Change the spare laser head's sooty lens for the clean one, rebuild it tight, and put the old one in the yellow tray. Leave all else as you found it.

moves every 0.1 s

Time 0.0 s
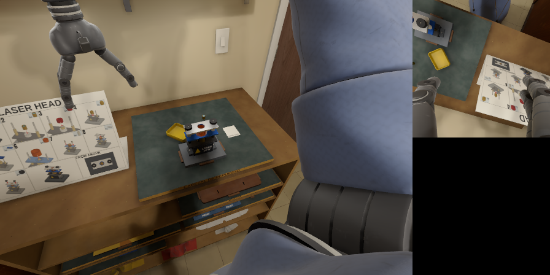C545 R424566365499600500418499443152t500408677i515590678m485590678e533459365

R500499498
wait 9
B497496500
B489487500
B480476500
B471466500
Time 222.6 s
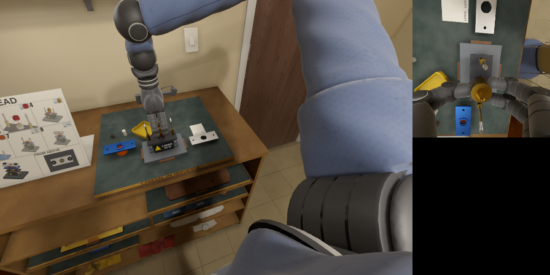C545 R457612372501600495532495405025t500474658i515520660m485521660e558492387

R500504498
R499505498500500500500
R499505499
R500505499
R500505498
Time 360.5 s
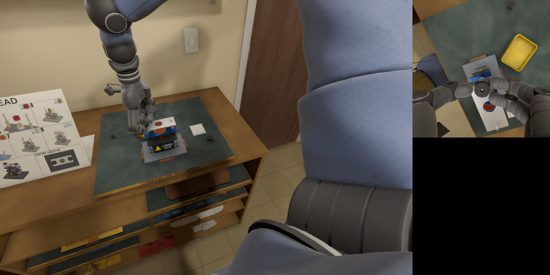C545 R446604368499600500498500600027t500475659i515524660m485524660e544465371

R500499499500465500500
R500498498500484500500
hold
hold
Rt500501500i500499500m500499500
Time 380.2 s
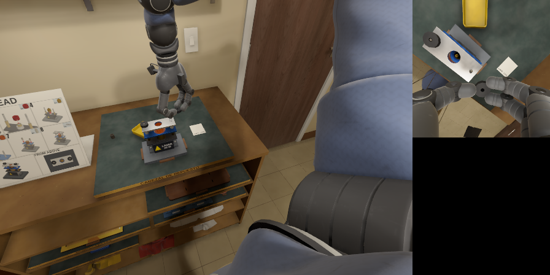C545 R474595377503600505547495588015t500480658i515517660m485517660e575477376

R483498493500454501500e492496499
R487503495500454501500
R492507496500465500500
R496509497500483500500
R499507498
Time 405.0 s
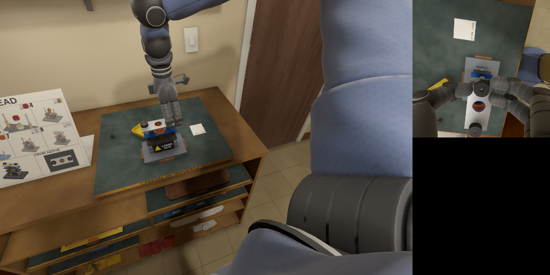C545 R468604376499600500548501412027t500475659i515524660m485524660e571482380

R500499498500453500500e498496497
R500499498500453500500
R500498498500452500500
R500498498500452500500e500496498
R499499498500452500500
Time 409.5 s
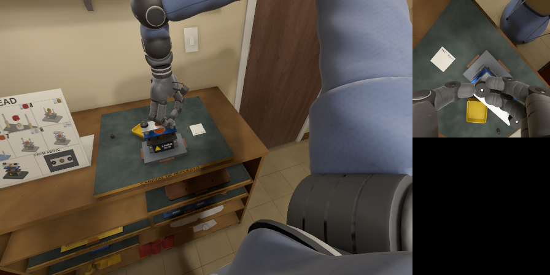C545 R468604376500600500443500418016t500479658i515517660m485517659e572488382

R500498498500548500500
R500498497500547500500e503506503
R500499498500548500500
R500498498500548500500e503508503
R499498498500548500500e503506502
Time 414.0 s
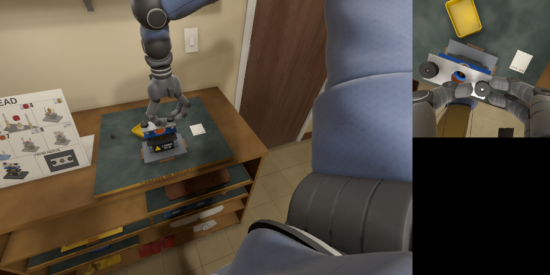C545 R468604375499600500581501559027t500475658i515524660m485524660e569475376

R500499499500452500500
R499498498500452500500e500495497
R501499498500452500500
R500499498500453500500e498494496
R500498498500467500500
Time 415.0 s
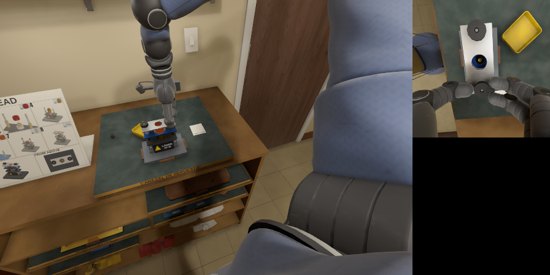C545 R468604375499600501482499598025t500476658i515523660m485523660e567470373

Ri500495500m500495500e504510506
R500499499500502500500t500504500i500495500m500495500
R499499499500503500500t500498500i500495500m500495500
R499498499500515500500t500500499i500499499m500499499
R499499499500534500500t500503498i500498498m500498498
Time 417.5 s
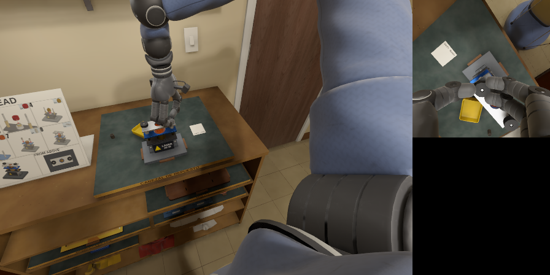C545 R468604376500600500455500411015t500479658i515517660m485517660e572486381

R500498497500548500500e503507503
R500499497500548500500
R500498497500547500500e503507503
R500498497500548500500
R500498497500548500500e503506503
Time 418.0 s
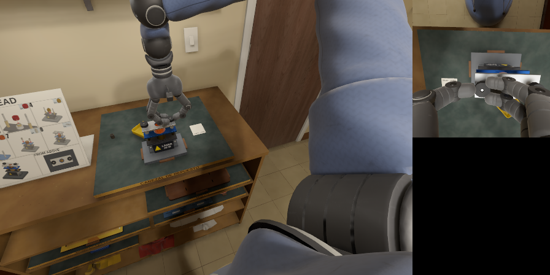C545 R468604375500600500402500480015t500479658i515516660m485517660e572489383

R499498498500548500500
R499498498500548500500e503506503
R499498498501548500500
R499498498501548500500e502506502
R499499498500549500500
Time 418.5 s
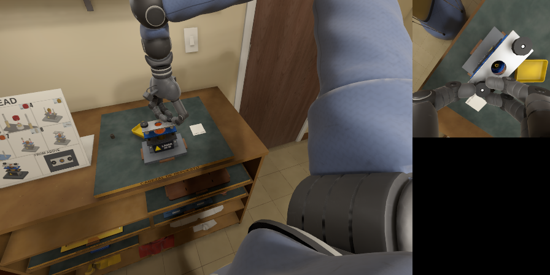C545 R468604375500600500423499564015t500479658i515516660m485518661e572491384

R499498498500538500500e503507503
R500499499500519500500i500497498m500493496
R501499500
hold
hold
Rt500503498i500499499m500495498e503496498
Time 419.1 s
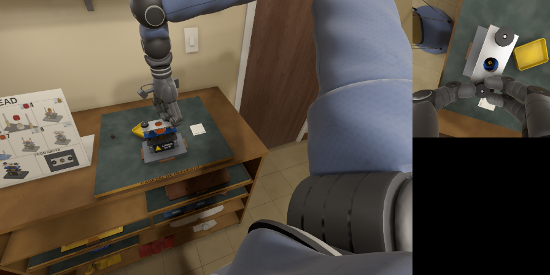C545 R468604375500600500442500581015t500480658i515515660m485520661e572493385

R501499500500499500500t500499500i500499500m500499500e502492496
Rt500498500i500502500m500501500e502491495
R501499500500495500500t500498500i500503500m500503500e504492496
R502499500500479501500t500497500i500505500m500504500e502495496
R502499500500462500500t500496500i500508500m500504500
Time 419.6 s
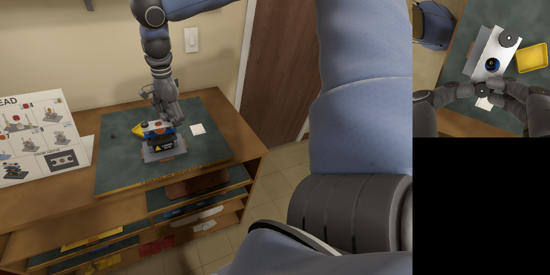C545 R468604375500600500431500572021t500476658i515518660m485523661e572487382

R501498499500453500500t500496500i500508500m500502499e502498498
R500499499500452500500t500499500i500507500
R499499499500452500500i500502500e501496498
R499499499500452500500
R499498499500453500500e501496498
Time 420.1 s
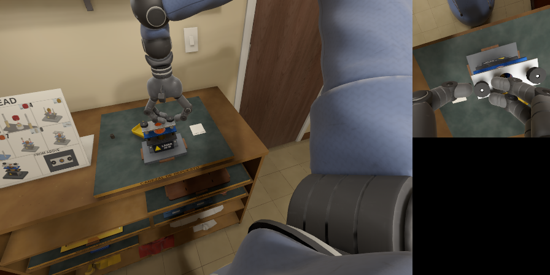C545 R468604375499600500400499500029t500474658i515525660m485524660e572485381

R500498499500453500500i500499500e501503501
R500498499500454500500
R500499498500454500500
R499499498501453500500e500497499
R499498498501462500500
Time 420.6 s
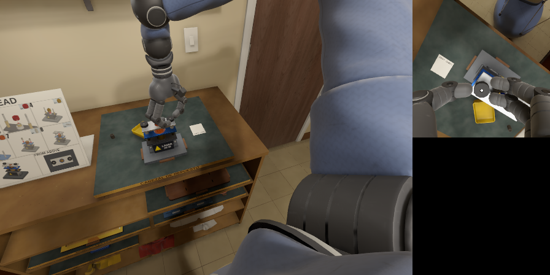C545 R468604375499600500436499423028t500474658i515524660m485525660e572484381

R499498499500480500500
R500499499
hold
hold
Rt500505500i500495500m500495500
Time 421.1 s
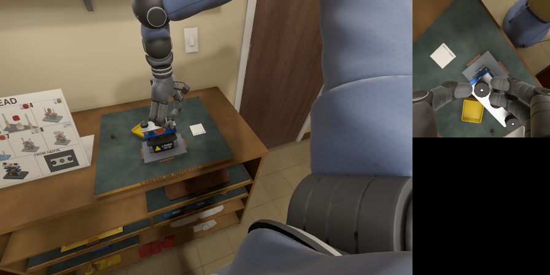C545 R468604376499600500458499409028t500474658i515524660m485525660e572484380

R499498498500501500500
R499498498500502500500m500495500
R500499498500505500500t500498500i500495500m500495500
R500499498501521500500m500495500e501503501
R500499498501539500500t500498500i500496500m500495500
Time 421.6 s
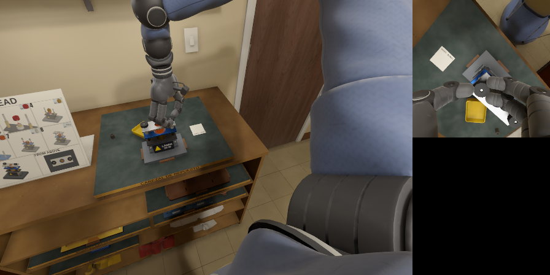C545 R468604375499600500446500416019t500476658i515517660m485518660e572484380

R500498498500547500500t500501500i500501500m500499500e502507503
R500499499500548500500t500504499i500499500m500498499
R500499499500549500500t500506497i500498498m500496497e502507503
R500499499500549500500t500507497i500495498m500494497
R500498498500539500500
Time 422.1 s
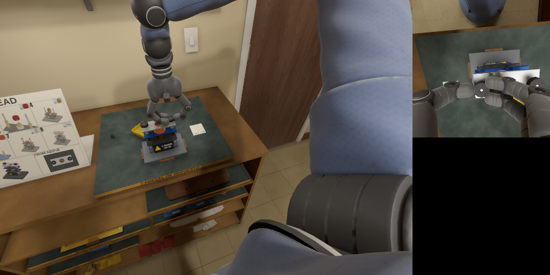C545 R468604375500600500400500491016t500478658i515516659m485517660e572487382

R500498498500520500500t500506498i500496499m500493497e503503501
hold
Rt500506498m500491496
hold
Rt500503499i500499499m500495498
R500498500t500501500i500499500m500499500
Rt500498500i500501500m500501500
R500497500t500497500i500503500m500502500
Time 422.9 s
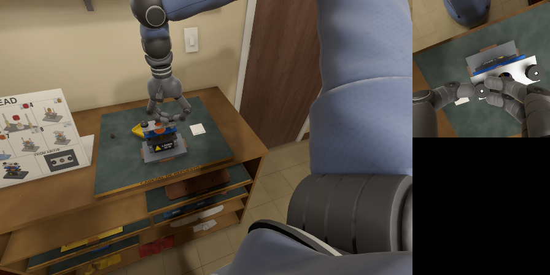C545 R468604375500600500400500508017t500478658i515514660m485520661e572487382

R500494500t500496500i500504500m500503500
R500486500t500494500i500511500m500506500
R500481499t500497500i500511499m500505499
R500481498i500508500
R499486498i500503500
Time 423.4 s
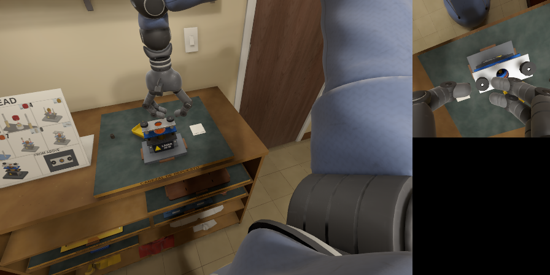C545 R468597375499600500400499508032t500472658i515526660m485526660e573485380

R499492498
hold
hold
R500499499t500500501
Rt500494507i500506507m500506506
Rt500478516i500524517m500525516
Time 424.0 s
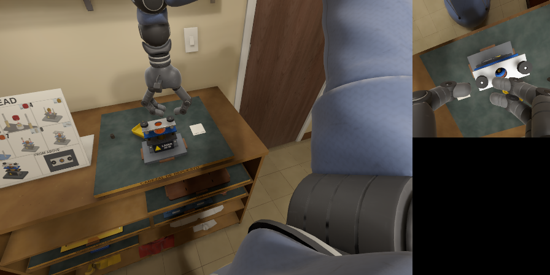C545 R468596375500600500400500508035t500471660i515528661m485527662e574484380

Rt500454519i500547519m500548519
Rt500447511i500552511m500553511
Rt500463503i500534502m500534502
Rt500479497i500520497m500519497
Ri500508498m500508498
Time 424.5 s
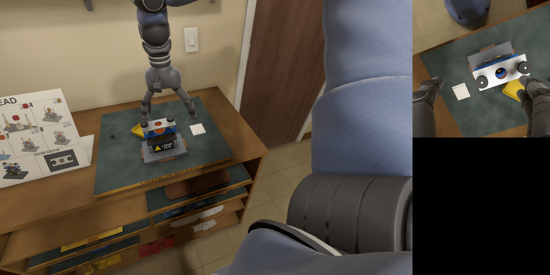C545 R468596375500600500400500508151t500412678i515586679m485585679e574484380

hold
R499498498500499500500t500503500i500497500m500497500
R496491499500492500500t500512500i500488500m500488500e499495498
R490483501500483501500t500512500i500488500m500488500e496491496
R478484503500475501500t500510499i500489499m500489499e484490497
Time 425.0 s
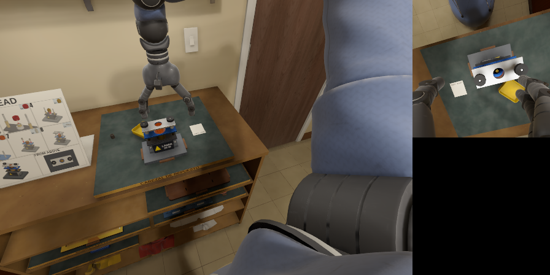C545 R466593376499600500400499495137t500419677i515579679m485579678e572482379

R467490504500470500500t500507500i500489500m500489500e470491500
R459499506500469500500t500506500i500489500m500488500e462494503
R457505507499470501500t500506500i500488500m500488500e460498504
R458510507499472501500t500506500i500489500m500488500e460501504
R459512507500474501500t500507500i500489500m500488500
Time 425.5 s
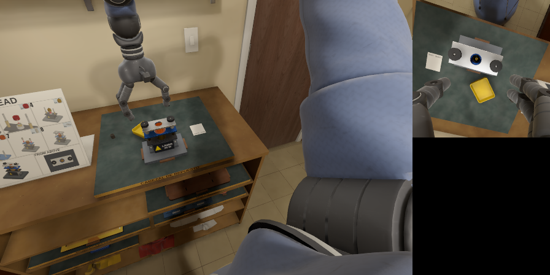C545 R446593380499600498418498443110t500429677i515562678m485562678e552478379

R459514506500475501500t500508500i500488500m500488500
R460515506500476501500t500509500i500488500m500488500
R461516506500476501500t500509500i500488500m500488500
R461518506500476501500t500510500i500488500m500488500e459506499
R462519505500477501500t500510500i500488500m500488500e458507498
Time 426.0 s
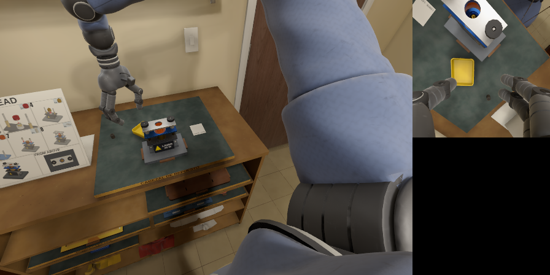C545 R425602384500600496452497412080t500442677i515545678m485544678e528480380

R462519505500477501500t500509500i500488500m500488500e459509497
R463521506500476501500t500511500i500488500m500488500e458512497
R464523506500475501500t500511500i500488500m500488500e457513496
R465524505501475501500t500512500i500494500m500495500e461519499
R468526504501474501500t500512500i500494500m500495500e464528502
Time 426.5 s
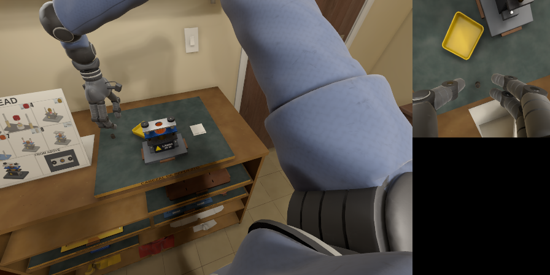C545 R405615388502600496496496400046t500459677i515528678m485527678e505486377

R473527503500473501500t500513500i500496500m500496500
R480527503500474500500t500513500i500496500e472523500
R489521501500483500500t500503499i500496499m500496499e484522504
R496516498t500503500i500499500m500499500e494521507
R500507499501499501500t500503500e500514506
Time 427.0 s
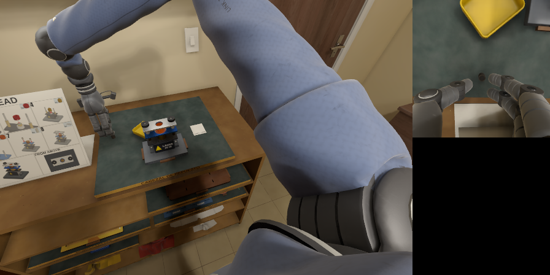C545 R396628390504600496532495405029t500471677i515523678m485523678e494497378

hold
Rt500502500m500501500
hold
R500499498
R500501498
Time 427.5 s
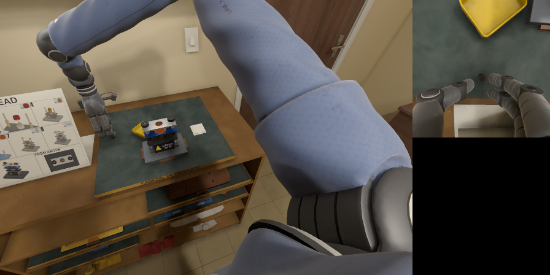C545 R396628390503600497532496405026t500475677i515523678m485524678e494498379

R499503497
R499506497
R499509498
R500509499
R500507499
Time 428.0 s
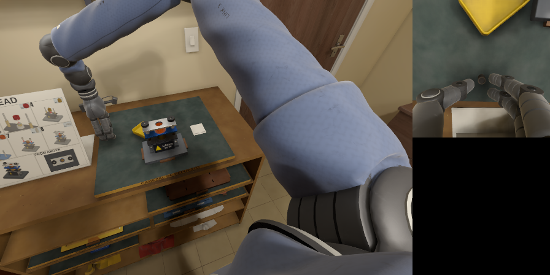C545 R396633390503600497532496405026t500475677i515523678m485524678e493501380

hold
R500500498
hold
hold
Rt500504500i500496500m500497500
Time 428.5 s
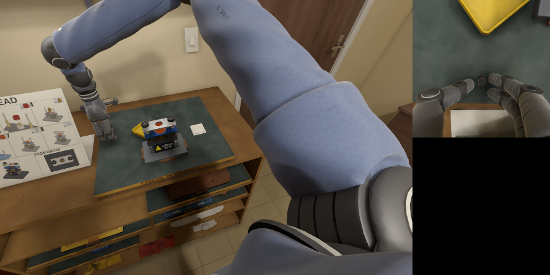C545 R396634390503600497532496405026t500475677i515523678m485524678e493501380

Rt500506500i500495500m500495500
Ri500495500
Rt500506500i500495500m500495500
Rt500506500i500495500m500495500
Rt500506500i500495500m500495500
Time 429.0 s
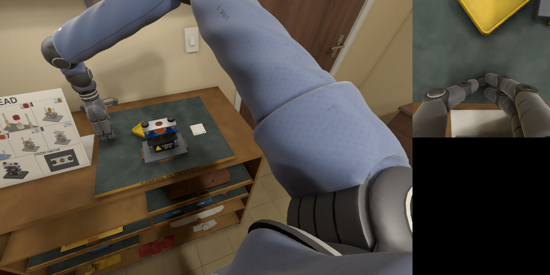C545 R396634390503600497532496405010t500484677i515517679m485517678e493501380

Rt500501500i500499500m500495500
Rm500495500
Rm500495500
Rm500495500
Rm500495500
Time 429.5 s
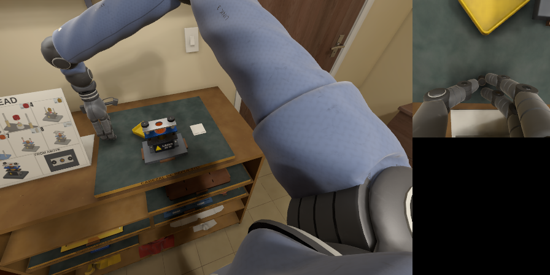C545 R396634390503600497532496405007t500484677i515517679m485510678e493501380

Rt500505498i500496498m500499499
Rt500509497i500493498m500497498
Rt500511496i500491497m500496497
R500498499
R500493499i500489496m500497499
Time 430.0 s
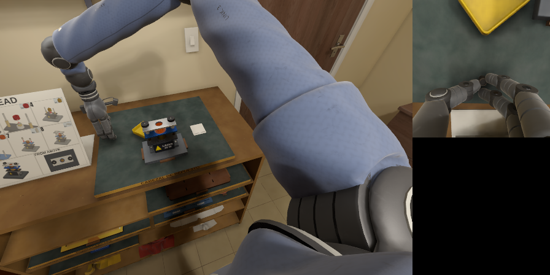C545 R396634390503600497532496405001t500487676i515517679m485505675e493501380

R502487499
R510480501i500488496
R521476504499500499500
R534476507498500498500e527485504
R545480510498500498500e534486506
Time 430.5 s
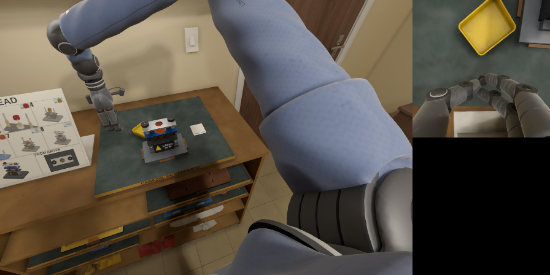C545 R407623392504600495532494405000t500487676i515517679m485504675e502495381

R550485512498500498500e539489507
R550491512498500498500e538493507
R542500510499500498500
R533509508499500497500
R519513504
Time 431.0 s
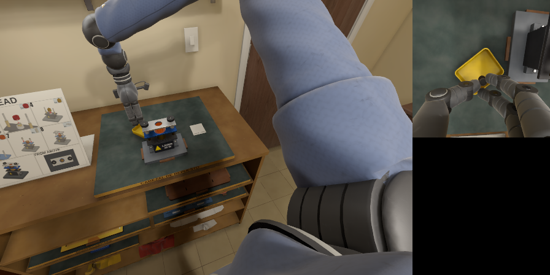C545 R428622398507600493531491405000t500487676i515517679m485504675e521491384

R506512500e502516508
R500507498e500514507
hold
hold
hold
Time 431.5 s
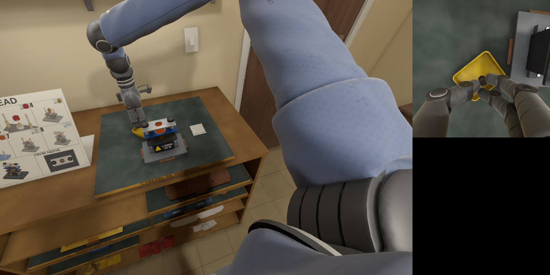C545 R430626398508599493531491405000t500487676i515517679m485504675e522495386

R500509500
R500519502499500500500
R500517501
R500508500
R500502498
